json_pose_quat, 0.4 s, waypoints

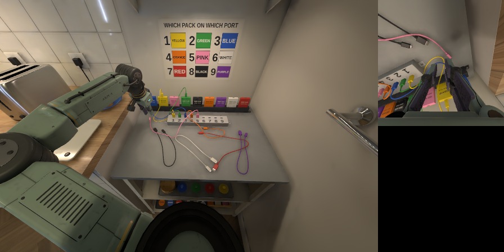R 781 224 105, 34 -1 -94, 42 89 15, 18. Base. Head 1 45. Camera 237 1 529, 71 1 -70, 1 -100 0
{"arm": {"position": [0.781, 0.224, 0.105], "rotation": [0.169, 0.227, 0.958, 0.037], "gripper": 0.018}, "base": [0.000, 0.000, 0.000], "head": [0.010, 0.777]}

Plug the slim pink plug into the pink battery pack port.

{"arm": {"position": [0.830, 0.255, 0.079], "rotation": [0.052, -0.070, 0.996, 0.001]}, "base": [0.000, -0.001, 0.000], "head": [0.008, 0.778]}
